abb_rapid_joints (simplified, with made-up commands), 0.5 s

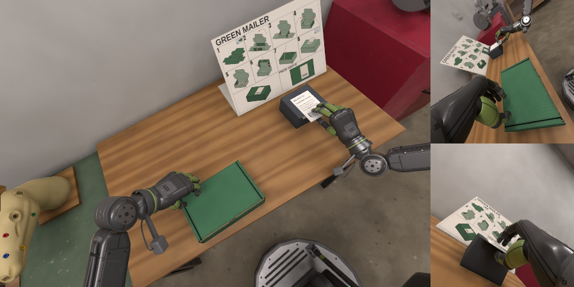R joints 17 68 -65 106 109 66 -46, 485 -370 79, 87 -13 -47, 47 -7 88, 18, tips 15 31 124, 23 65 126, 6 64 125, -10 40 65, -21 39 59. L joints 66 43 -63 89 99 -69 -43, 504 133 141, 0 -5 -100, -16 99 -5, 30, tips 15 -24 124, 21 -69 125, 4 -69 125, -13 -70 122, -27 -72 109. Torso joints 424. Base. Camera 291 74 729, 46 -15 -88, -58 -80 -17
T_ROB_R: MoveAbsJ [16.5,68.2,-65.5,106.0,109.2,66.5,-46.1], v10, fine, tool0;
T_ROB_R: g_MoveTo 18.3;
T_ROB_R: Set_thumb [15.4,31.3,123.8];
T_ROB_R: Set_index [23.4,64.7,125.6];
T_ROB_R: Set_middle [6.1,64.5,125.0];
T_ROB_R: Set_ring [-9.7,40.0,65.4];
T_ROB_R: Set_little [-21.4,39.4,59.1];
T_ROB_L: MoveAbsJ [66.2,42.9,-63.4,88.8,99.0,-69.1,-43.3], v10, fine, tool0;
T_ROB_L: g_MoveTo 29.9;
T_ROB_L: Set_thumb [14.9,-24.2,124.5];
T_ROB_L: Set_index [21.1,-68.7,125.1];
T_ROB_L: Set_middle [3.9,-69.4,125.3];
T_ROB_L: Set_ring [-12.5,-70.1,121.6];
T_ROB_L: Set_little [-27.3,-72.0,109.4];
Set_torso [424.4];
Set_base [0.0,0.0,0.0];

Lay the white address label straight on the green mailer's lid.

T_ROB_R: MoveAbsJ [16.6,68.1,-65.5,106.0,109.2,66.5,-46.2], v10, fine, tool0;
T_ROB_R: g_MoveTo 0.4;
T_ROB_R: Set_thumb [15.0,38.7,124.7];
T_ROB_R: Set_index [23.5,53.3,125.8];
T_ROB_R: Set_middle [6.1,55.1,125.7];
T_ROB_R: Set_ring [-9.7,40.1,66.2];
T_ROB_R: Set_little [-21.2,38.6,60.1];
T_ROB_L: Set_thumb [14.5,-24.8,124.7];
T_ROB_L: Set_index [21.1,-68.9,125.1];
T_ROB_L: Set_middle [3.9,-69.6,125.3];
T_ROB_L: Set_ring [-12.6,-70.1,121.7];
T_ROB_L: Set_little [-27.3,-71.9,109.4];
Set_base [0.0,0.1,0.0];
